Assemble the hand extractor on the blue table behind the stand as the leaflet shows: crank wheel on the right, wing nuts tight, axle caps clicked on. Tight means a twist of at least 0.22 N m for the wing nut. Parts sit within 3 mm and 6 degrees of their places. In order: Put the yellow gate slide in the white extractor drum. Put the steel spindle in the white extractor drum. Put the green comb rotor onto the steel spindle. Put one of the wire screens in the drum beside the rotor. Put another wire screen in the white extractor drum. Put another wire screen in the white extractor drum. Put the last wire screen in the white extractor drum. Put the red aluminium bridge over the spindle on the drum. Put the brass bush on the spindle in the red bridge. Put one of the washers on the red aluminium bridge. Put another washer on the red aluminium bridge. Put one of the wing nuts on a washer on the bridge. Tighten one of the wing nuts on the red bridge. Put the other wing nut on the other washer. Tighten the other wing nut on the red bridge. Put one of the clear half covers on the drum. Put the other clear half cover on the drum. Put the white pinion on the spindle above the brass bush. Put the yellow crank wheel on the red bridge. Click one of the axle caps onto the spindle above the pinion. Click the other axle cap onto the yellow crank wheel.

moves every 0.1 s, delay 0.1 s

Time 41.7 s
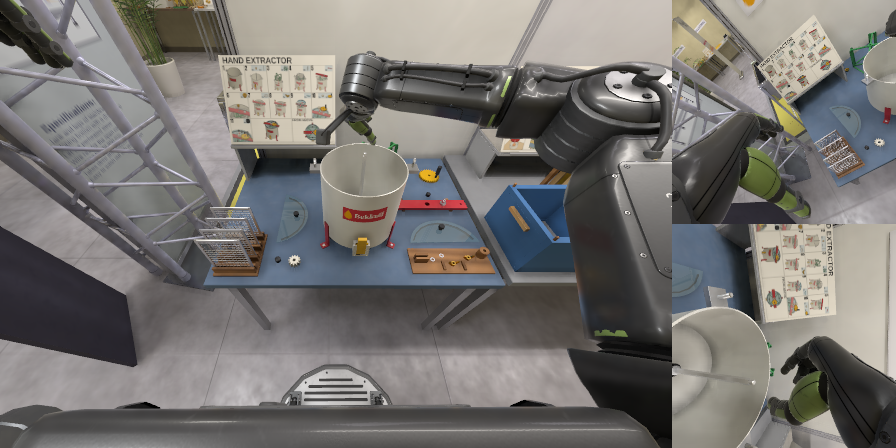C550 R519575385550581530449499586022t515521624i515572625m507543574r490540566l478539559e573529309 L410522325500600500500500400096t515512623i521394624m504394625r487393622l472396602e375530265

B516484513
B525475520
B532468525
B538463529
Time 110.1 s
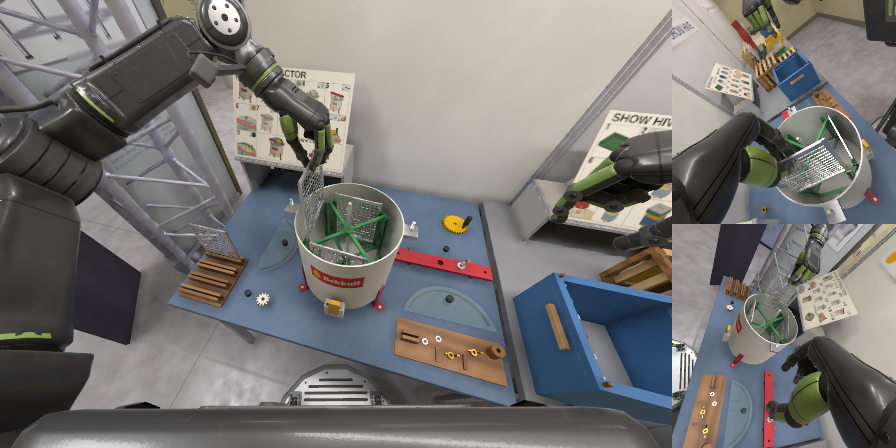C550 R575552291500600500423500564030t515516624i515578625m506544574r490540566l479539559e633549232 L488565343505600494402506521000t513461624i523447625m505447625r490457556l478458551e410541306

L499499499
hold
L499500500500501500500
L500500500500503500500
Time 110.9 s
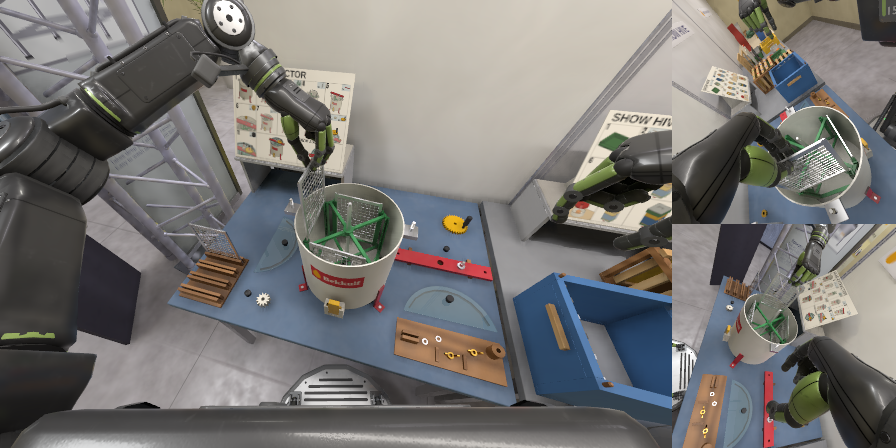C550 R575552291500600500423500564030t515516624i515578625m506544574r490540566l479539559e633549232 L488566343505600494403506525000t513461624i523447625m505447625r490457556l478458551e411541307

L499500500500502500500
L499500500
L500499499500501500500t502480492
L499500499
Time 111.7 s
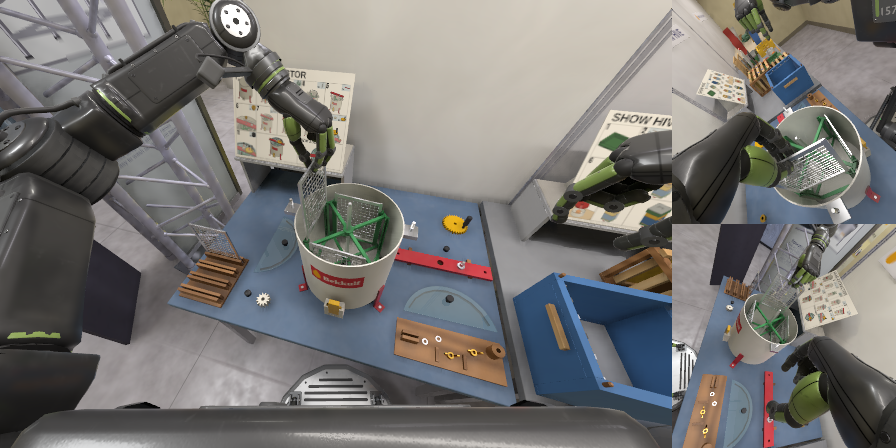C550 R575552291500600500423500564030t515516624i515578625m506544574r490540566l479539559e633549232 L489567344504600493404506528000t513461624i523447625m505447625r490457556l478458551e413542308

L499503499
L499504498
L499505499
L499504499
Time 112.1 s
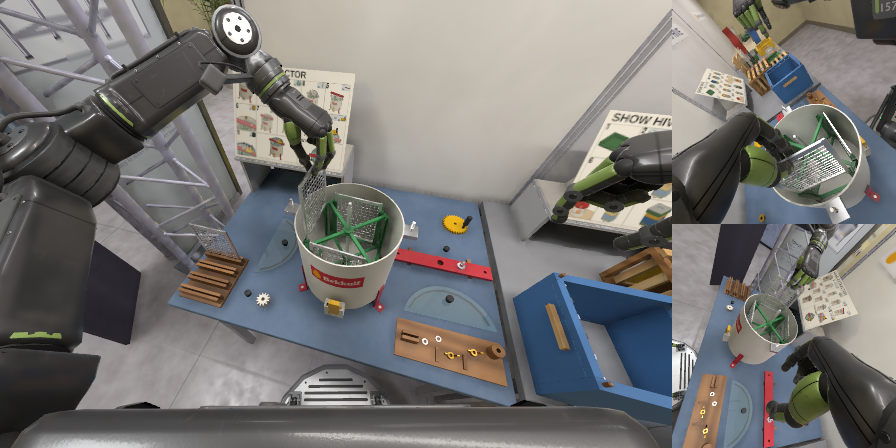C550 R575552291500600500423500564030t515516624i515578625m506544574r490540566l479539559e633549232 L489569344504600493404506528000t513461624i523447625m505447625r490457556l478458551e413544308

L498504499500500499500
L498503499
hold
hold
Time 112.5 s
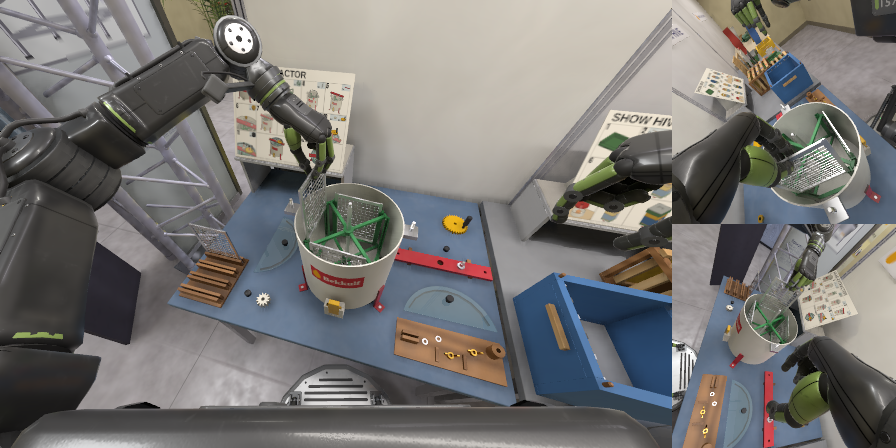C550 R575552291500600500423500564030t515516624i515578625m506544574r490540566l479539559e633549232 L488571344505600493404507528000t513461624i523447625m505447625r490457556l478458551e412545308

L499510499e499503500
L498521499e496508499
L497529498499499499500t503479491m501512494e495515499
Re500500501 L497533498499497499500e493517497
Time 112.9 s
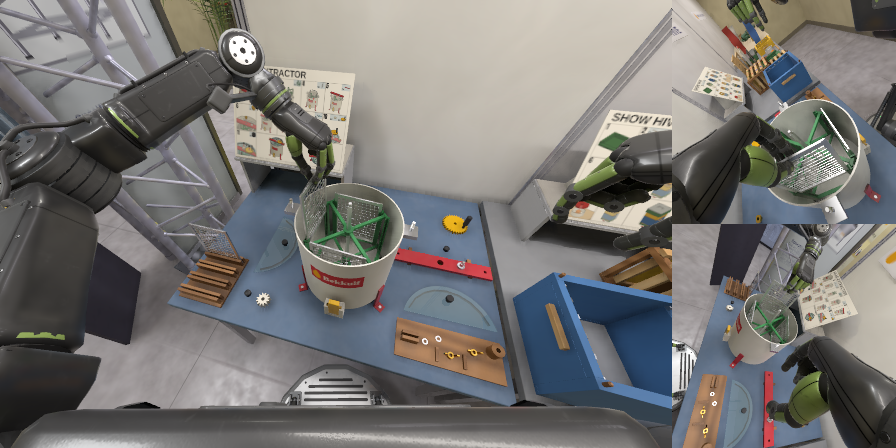C550 R575552291500600500423500564030t515516624i515578625m506544574r490540566l479539559e633549232 L488576344505600493404507528000t513461624i523447625m505447625r490457556l478458551e411547308

L497536497500496500500t503480492m500511495
L498535496500496500500m498509496
L498535496500497500500
L499531497500498499500
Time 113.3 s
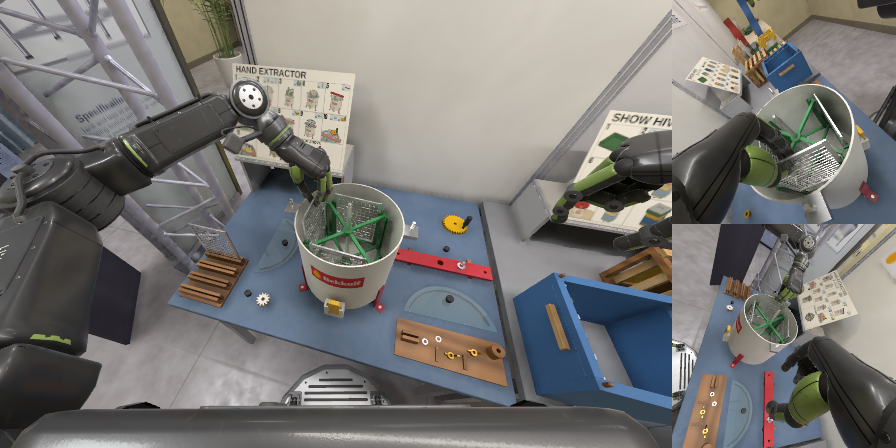C550 R575552291500600500423500564030t515516624i515578625m506544574r490540566l479539559e633549232 L488592343506600492403507523000t514460624i523447625m508446626r490457556l478458551e408555306

L499522498i499508497m498510495
L498513499
L499505499501500500500
Lt503480492i498509496m499511494
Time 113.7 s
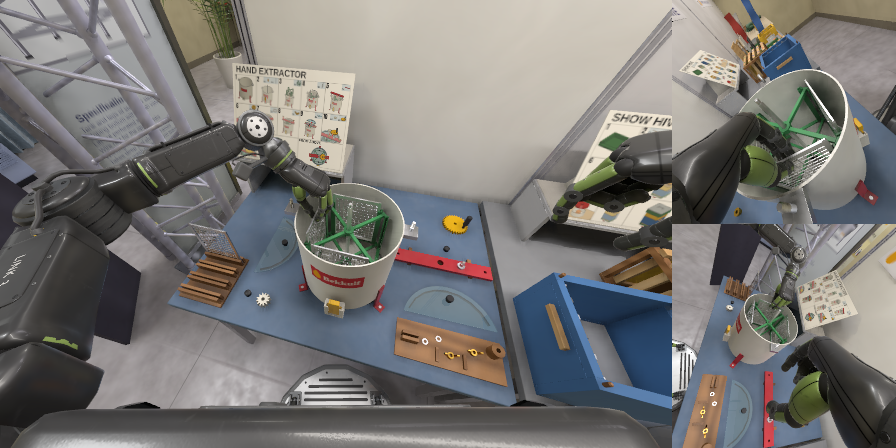C550 R575552291500600500423500564030t515516624i515578625m506544574r490540566l479539559e633549232 L488603343506599492403508521000t514460624i523447625m506446626r490457556l478458551e407561305

L499499499
hold
hold
hold
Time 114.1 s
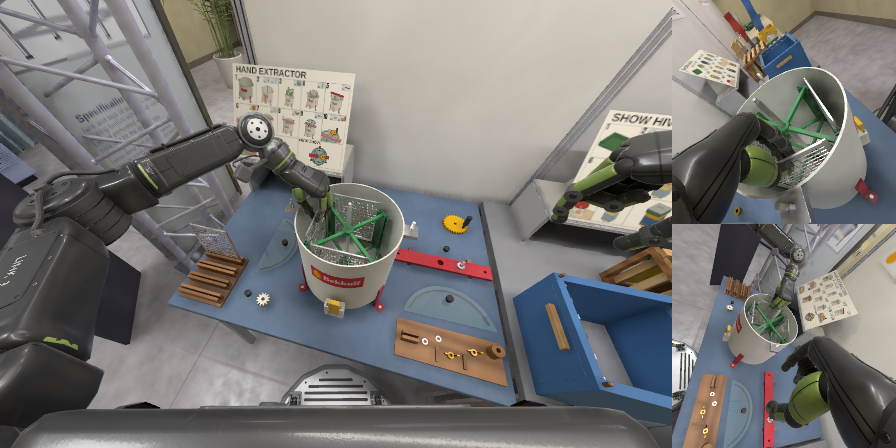C550 R575552291500600500423500564030t515516624i515578625m506544574r490540566l479539559e633549232 L488604343506600493403508521000t514460624i523448625m506446626r490457556l478458551e406561305

Lt502488496i499505498m499506497
Lt500499500i500501500m500501500
Lt500502500i500498500m500498500
Lt500503500i500496500m500496500
Lt501508499i500490500m500490499r500501502l500501501
Lt501514499i500486500m500486499r500503503l501502503
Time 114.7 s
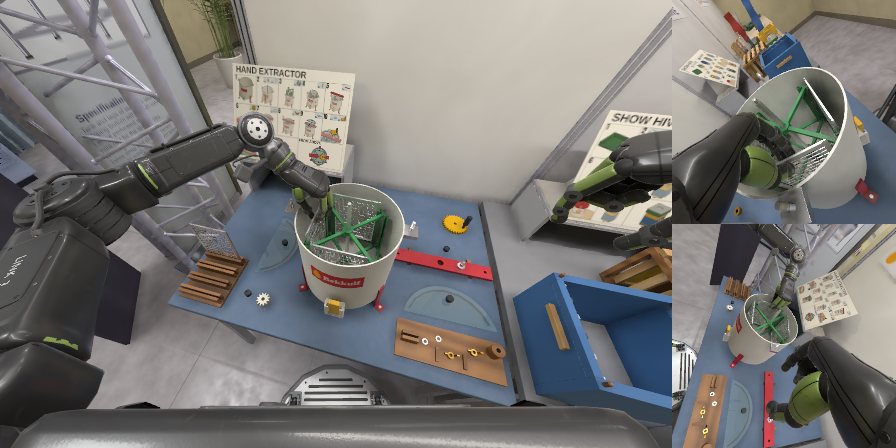C550 R575552291500600500423500564030t515516624i515578625m506544574r490540566l479539559e633549232 L488603343506600493403508521005t513464625i524444625m506443626r490457556l478458551e406561305

Lt501511500r500503504l501503504
Lt501505500m500495500r500501506l500501505
Lr500500505l500500504
Lr500501503
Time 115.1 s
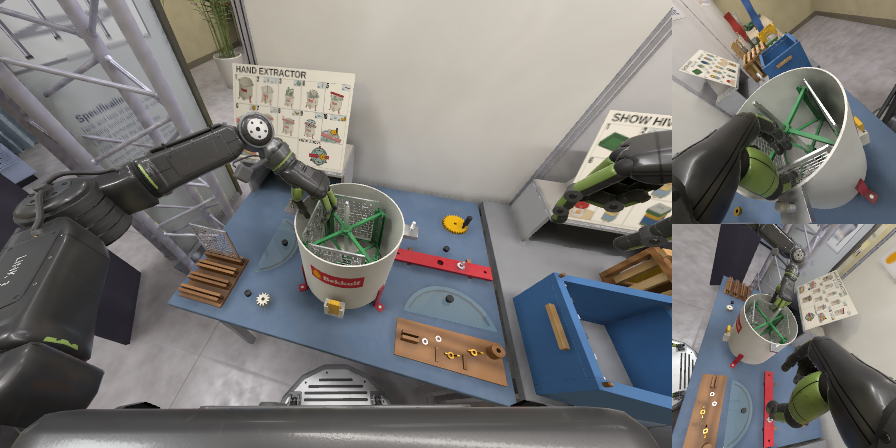C550 R575552291500600500423500564030t515516624i515578625m506544574r490540566l479539559e633549232 L488603343506600493403508521029t515475624i524432625m506431625r490460562l478461556e406561305

Lr500500502l500500502
Lr500500502
L499496499e500493501
L499488499l501500501e500491501
L499478499e499490500
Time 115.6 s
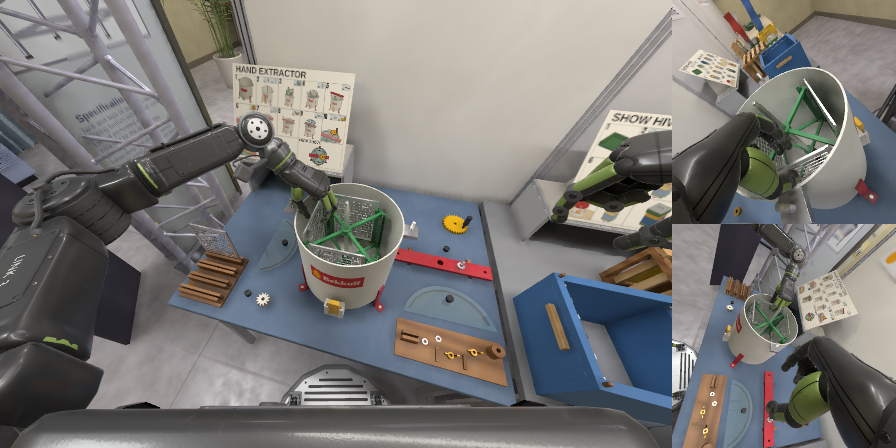C550 R575551291500600500423500564030t515516624i515578625m506544574r490540566l479539559e633549232 L488603343506600493403508521028t515475624i524432625m506431625r490460565l478461559e406560305

L499469498
L496465499500497500500
L491468499500492501500
L481475500500487501500
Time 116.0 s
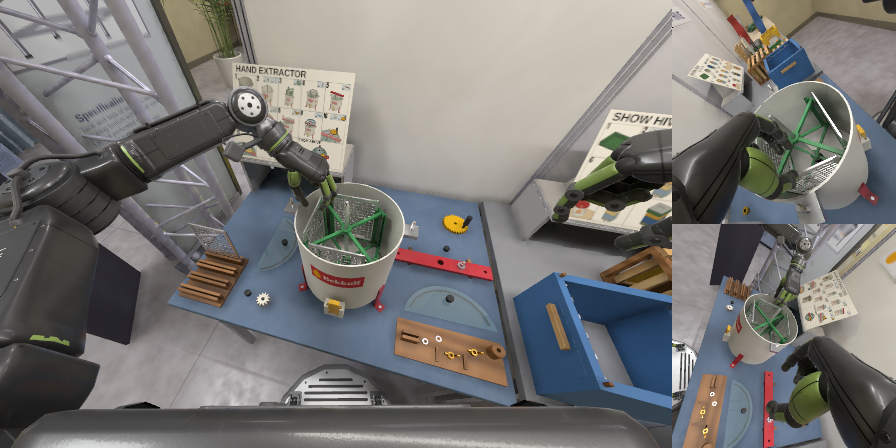C550 R575551291500600500423500564030t515516624i515578625m506544574r490540566l479539559e633549233 L487591343506600493402508520028t515475624i524432625m506431625r490460566l479461560e406554305

L469483502501484500500
L460491503501483500500e469491477
Re500499499 L457498504500482501500e469495475
L458502504500482501500e472501475
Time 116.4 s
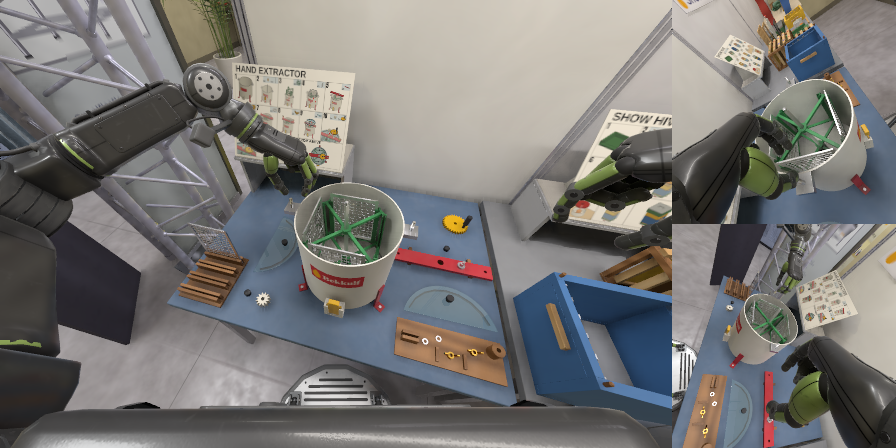C550 R575551291500600500423500564030t515516624i515578625m506544574r490540566l479539559e633549233 L473583345507600496400506494028t515475624i524431625m506431625r490460566l479461560e391549295

Re500498498 L459506504501482501500e474501473
L458508503501482501500e476500473
L458508503500482501500
L459507503500482501500
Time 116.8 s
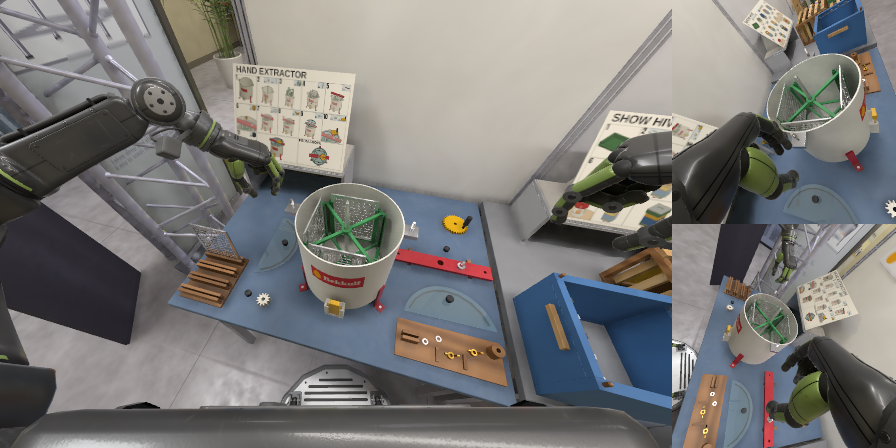C550 R575552291500600500423500564030t515516624i515578625m506544574r490540566l479539559e633549232 L457586347506600498405505470028t515475624i524431625m506431625r490460566l479461560e383550286

L459510503500482502500
L459510504500482502500
L460510504500482501500
L460512503500482501500
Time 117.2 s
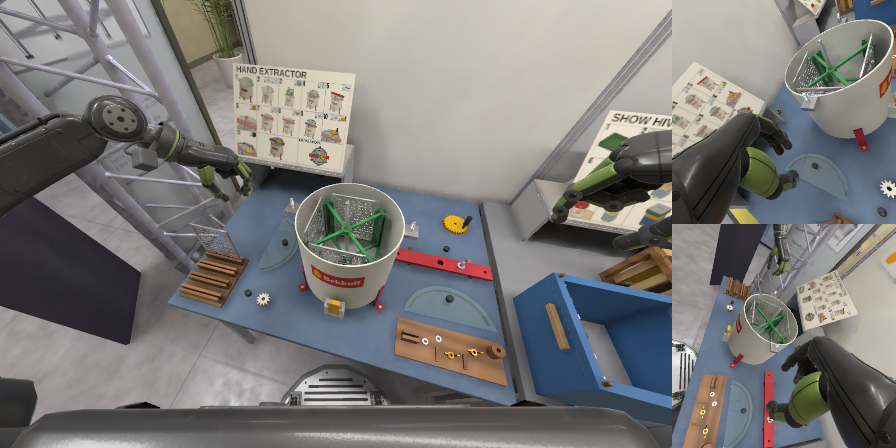C550 R575551291500600500423500564030t515516624i515578625m506544574r490540566l479539559e633549233 L436591349505600499419503442028t515475624i524431625m506431625r490460566l479461560e374552273

L460513503500482502500
L461515503500482502500
L463518504500482501500
L465521504500482501500
